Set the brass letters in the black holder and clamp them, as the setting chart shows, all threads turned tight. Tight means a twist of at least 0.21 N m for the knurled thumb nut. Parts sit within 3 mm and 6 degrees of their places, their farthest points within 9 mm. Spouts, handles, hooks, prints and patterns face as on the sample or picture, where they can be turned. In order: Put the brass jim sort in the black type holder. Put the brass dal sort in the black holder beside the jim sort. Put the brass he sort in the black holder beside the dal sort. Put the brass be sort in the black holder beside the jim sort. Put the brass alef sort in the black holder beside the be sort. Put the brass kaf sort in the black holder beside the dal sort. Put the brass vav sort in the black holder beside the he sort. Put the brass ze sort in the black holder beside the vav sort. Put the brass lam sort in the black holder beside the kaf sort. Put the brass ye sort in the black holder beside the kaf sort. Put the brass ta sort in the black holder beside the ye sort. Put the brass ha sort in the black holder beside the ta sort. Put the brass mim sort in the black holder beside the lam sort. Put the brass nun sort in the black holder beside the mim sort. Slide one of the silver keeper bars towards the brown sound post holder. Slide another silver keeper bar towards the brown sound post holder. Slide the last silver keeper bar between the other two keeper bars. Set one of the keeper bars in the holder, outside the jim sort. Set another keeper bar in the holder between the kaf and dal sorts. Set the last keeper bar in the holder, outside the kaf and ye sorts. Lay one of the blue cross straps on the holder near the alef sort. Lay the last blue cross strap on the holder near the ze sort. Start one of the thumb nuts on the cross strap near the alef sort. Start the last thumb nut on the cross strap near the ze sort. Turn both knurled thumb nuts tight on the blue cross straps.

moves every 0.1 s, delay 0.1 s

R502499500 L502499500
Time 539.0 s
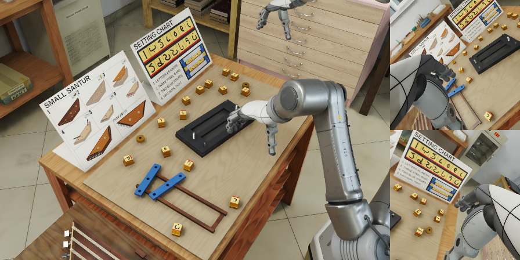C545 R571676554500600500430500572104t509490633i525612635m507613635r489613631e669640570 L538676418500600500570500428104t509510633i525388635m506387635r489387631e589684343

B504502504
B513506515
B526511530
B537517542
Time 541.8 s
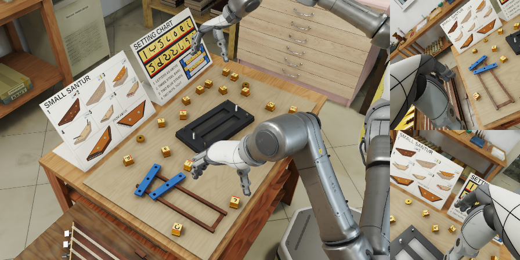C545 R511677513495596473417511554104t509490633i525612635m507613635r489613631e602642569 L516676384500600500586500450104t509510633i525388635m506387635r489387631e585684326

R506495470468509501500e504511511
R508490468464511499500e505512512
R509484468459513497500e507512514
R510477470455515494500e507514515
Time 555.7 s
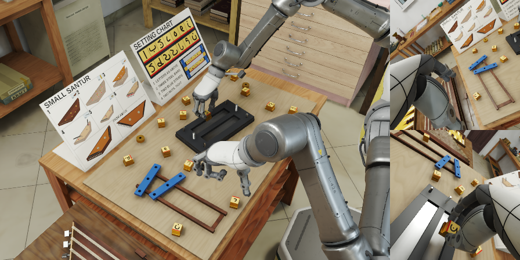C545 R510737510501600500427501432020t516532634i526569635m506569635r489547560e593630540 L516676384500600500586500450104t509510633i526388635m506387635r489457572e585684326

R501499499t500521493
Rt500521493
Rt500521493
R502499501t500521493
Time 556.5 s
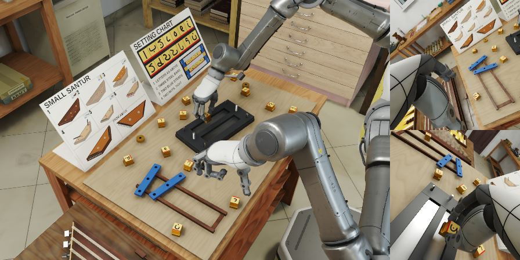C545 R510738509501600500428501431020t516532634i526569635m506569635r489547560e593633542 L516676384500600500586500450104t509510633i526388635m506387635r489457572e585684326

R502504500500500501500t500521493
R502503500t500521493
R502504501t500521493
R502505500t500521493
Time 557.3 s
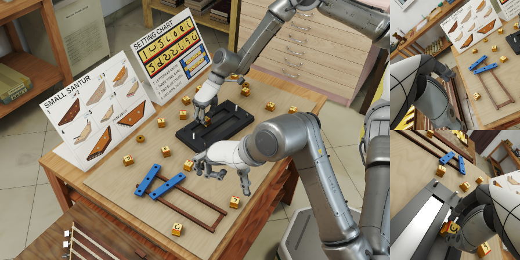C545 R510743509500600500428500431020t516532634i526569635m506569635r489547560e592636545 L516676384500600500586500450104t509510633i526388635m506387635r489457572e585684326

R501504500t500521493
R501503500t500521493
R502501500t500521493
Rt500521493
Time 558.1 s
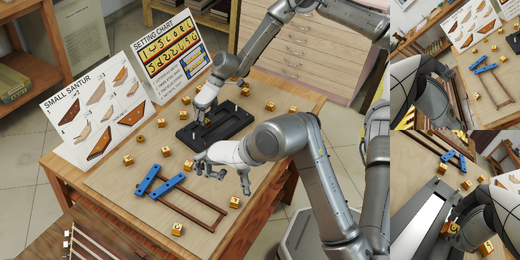C545 R510745509500600500428500431021t516532634i526569635m507569635r489547560e591638546 L516676384500600500586500450104t509510633i526388635m506387635r489457572e585684326

Rt500499500i500501500m500501500
R502498501
R502496501i500501500m500501500
R502493500t500499500i500501500m500501500
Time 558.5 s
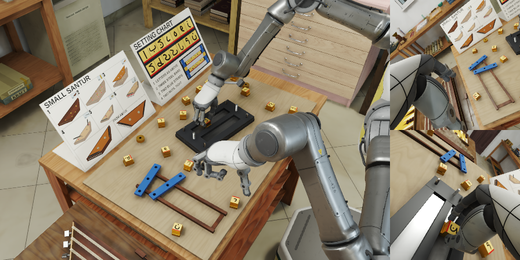C545 R510745509500600500428500431025t515530634i526570635m507571635r489547560e592638545 L516676384500600500586500450104t509510633i526388635m506387635r489457572e585684326

R502488500499500500500t500498500i500502500m500502500
R502478500
R502468501i500502500m500502500r500498504
R501457500r501497507e509472489
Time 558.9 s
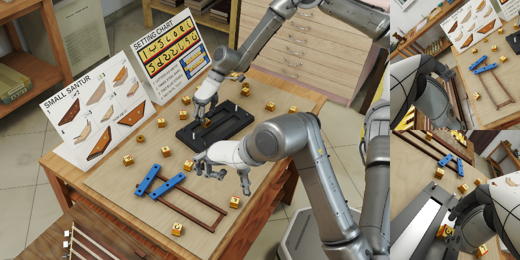C545 R510734509500600500428500431028t515528634i526573635m507573635r489546562e594631543 L516676384500600500586500450104t509510633i526388635m506387635r489457572e585684326

R501452500r501497507e512472493
R502454501r500499506e511477497
R502461501r500500504e510482499
R501472501r500500503e506489499
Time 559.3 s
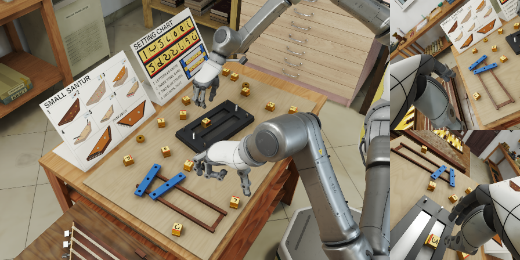C545 R510717509500600500428500431029t515528634i526573635m507573635r489544569e599620543 L516676384500600500586500450104t509510633i526388635m506387635r489457572e585684326

R501484500e503496499
R501492500
hold
hold
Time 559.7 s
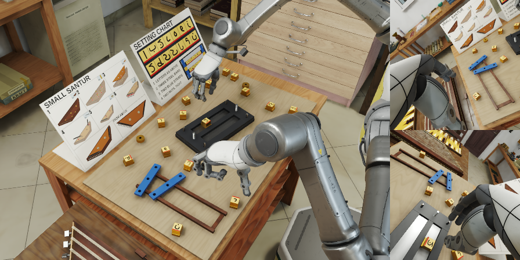C545 R510713509500600500428500431029t515528634i526573635m507573635r489544571e600618543 L516676384500600500586500450104t509510633i526388635m506387635r489457572e585684326

hold
R502500500
R501501497499501501500
R499504491498502503500
R497506484496503504500
R496507477495504505500
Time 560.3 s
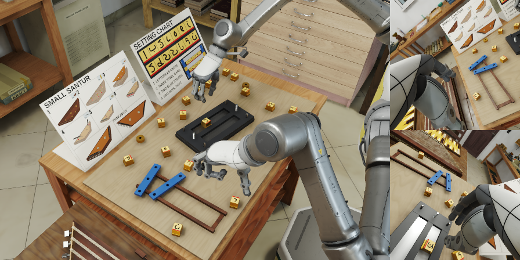C545 R509714506498600498426497432029t515528634i526573635m507573635r489544571e600620545 L516676384500600500586500450104t509510633i526388635m506387635r489457572e585684326

R496508472494506506500
R497505470494508506500
R499501470493509506500
R501496472494511505500e496530523
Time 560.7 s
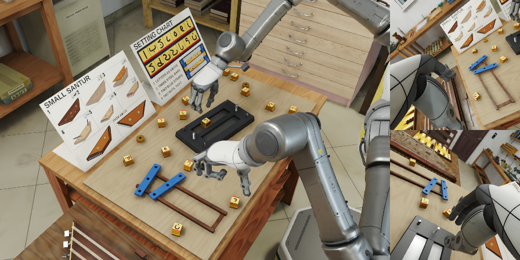C545 R506717494489599490421485441029t515528634i526573635m507573635r489544571e598629553 L516676384500600500586500450104t509510633i526388635m506387635r489457572e585684326

R504491477495513503500e498532525
R510486483496513501500e500534526
R514481493498513499500e502536527
R518477502499512497500e504536526
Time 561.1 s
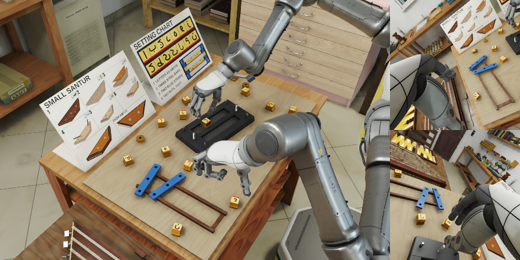C545 R509712485484598486410480460029t515528634i526573635m507573635r489544571e599643565 L516676384500600500586500450104t509510633i526388635m506387635r489457572e585684326

R521474511501511496500e506533524
R525474519502510495500e508533523
R528474526503509494500e509532521
R529475531504508494500e511528520
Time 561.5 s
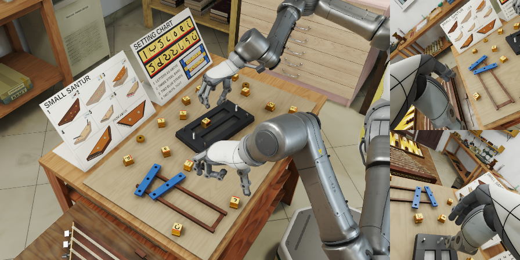C545 R518702491488599489405486473029t515528634i526573635m507573635r489544571e603657576 L516676384500600500586500450104t509510633i526388635m506387635r489457572e585684326

R528478533505506494500e510524516
R527481533505505494500e509522513
R524484530505504494500e508517511
R520488525504503495500e506512507
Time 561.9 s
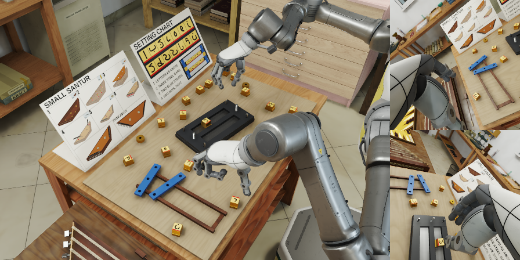C545 R530693505496600496402495481029t515528634i526573635m507573635r489544571e608667584 L516676384500600500586500450104t509510633i526388635m506387635r489457572e585684326

R515492517503501497500e504509504
R509495510503501498500e501503502
Re498500498
hold
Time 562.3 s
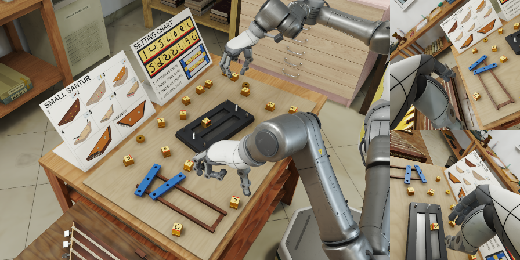C545 R535691512500600500401500484029t515528634i526573635m507573635r489544571e610669585 L516676384500600500586500450104t509510633i526388635m506387635r489457572e585684326

hold
hold
R502501496500498500500t500498500i500502500m500502500
R502504490499496500500t499495500i500506500m500505500
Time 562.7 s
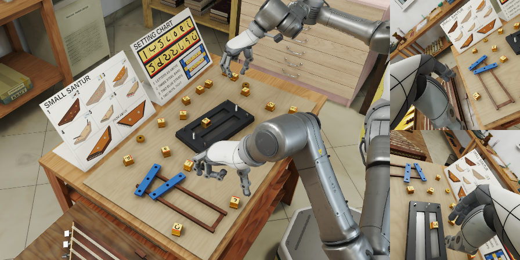C545 R535691512500600500401500483029t515528634i526573635m507573635r489544571e609670585 L516676384500600500586500450104t509510633i526388635m506387635r489457572e585684326

R501509478499493500500t499494500m500506500
R500515467500489500500
R499520457500485500500
R499523450500483501500
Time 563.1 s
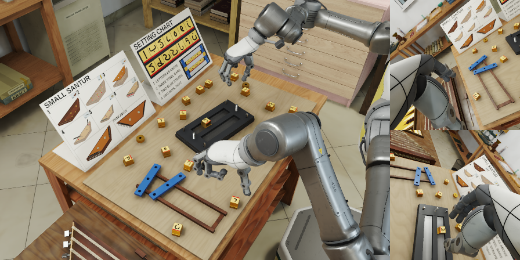C545 R535696500501600500405501470041t514522634i526579635m507579635r489544571e603674578 L516676384500600500586500450104t509510633i526388635m506387635r489457572e585684326

R499524447500482501500
R500524446499481500500
R500524446499481500500
R500525446499482501500
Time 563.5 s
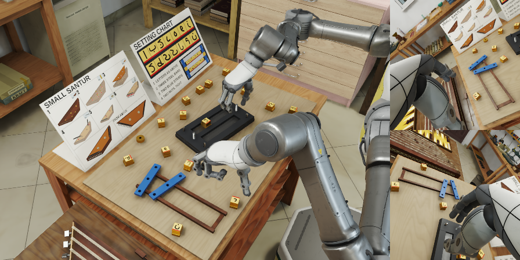C545 R534707477501600500416501445041t514522634i526579635m507580635r489544571e595680565 L516676384500600500586500450104t509510633i526388635m506387635r489457572e585684326

R499525446499482501500
R499524446499481501500
R499524446499481501500
R500524446499482501500
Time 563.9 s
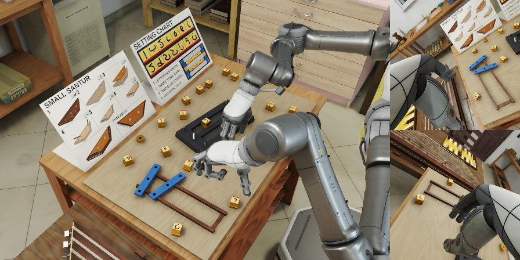C545 R532718453501600500435501424041t514522634i526579635m507580635r489544571e588685548 L516676384500600500586500450104t509510633i526388635m506387635r489457572e585684326

R500524447499482501500e489504455
R500524448499482500500e489488455
R499523454500484501500e490475457
R499522462499487501500e493475461
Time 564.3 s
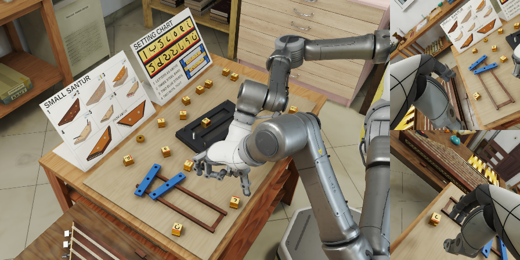C545 R532729430501600500458501409041t514522634i526579635m507580635r489544571e583681528 L516676384500600500586500450104t509510633i526388635m506387635r489457572e585684326

R500522475499492501500e496484470
R500521487499496501500e499495481
R500516496499498501500e500498490
R501510500e500497495
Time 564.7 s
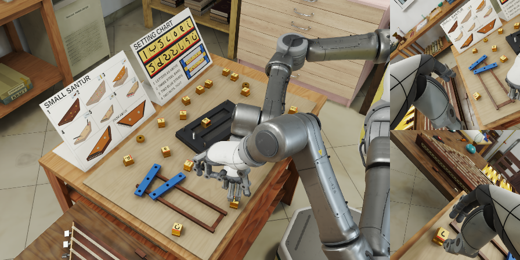C545 R531739420501600500468500405041t514522634i526579635m507580635r489544571e582676520 L516676384500600500586500450104t509510633i526388635m506387635r489457572e585683326

R502505500e500500496
Re500500497
hold
hold
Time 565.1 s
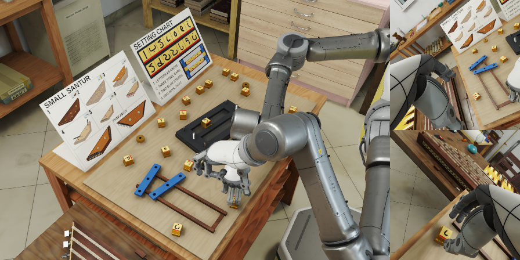C545 R531741420500600500468500405041t514522634i526579635m507580635r489544571e582675520 L516676384500600500586500450104t509510633i526388635m506387635r489457572e585684326

R501498501
hold
R501502501t501503500i500497500m500496500
R501508501t501506499m499497499e500501495
R501512501t500502500i500499500m500499500e500499494
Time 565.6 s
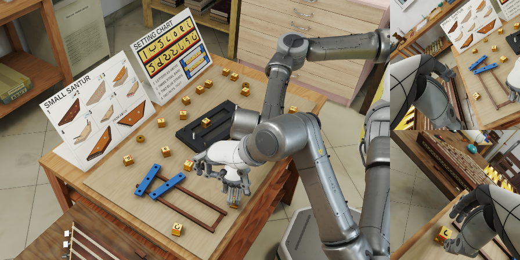C545 R531742421500600500468500405038t514523634i526578635m507578635r489544571e582675519 L516676384500600500586500450104t509510633i526388635m506387635r489457572e585684326

R500514501t500502500i500499500m500499500e500498492
R501513501t500507499i499496499m500496499r500500498e500502493
R501509501t500501500i500497500m500497500r500500501e500507495
R502506501t500503500i500496500m500496500r500500501
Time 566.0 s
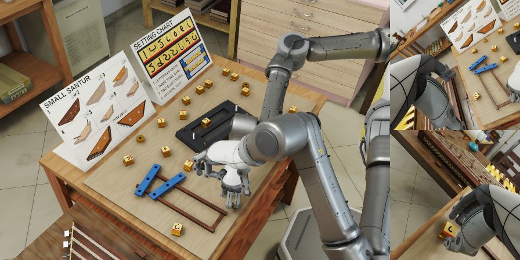C545 R531748421500600500468500405029t515529633i525574635m507575635r489544570e582676518 L516676384500600500586500450104t509510633i526388635m506387635r489457572e585684326

Rt500501501i500497501m500497501
Ri500496500m500496500
Rt500503500i500495500m500495500
Rt501504500i500494500m500495500
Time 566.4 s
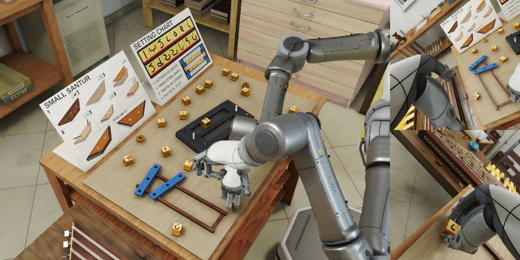C545 R531749421500600500468500405025t515530634i526571636m507571635r489544571e582676518 L516676384500600500586500450104t509510633i526388635m506387635r489457572e585684326

Rt500502500i500499500m500499500
Rt501511497i499496498m500497498r500500498
Rt502520494i499492497m499493496r500500497
R501499500t502523492i498490496m499490495r500500497
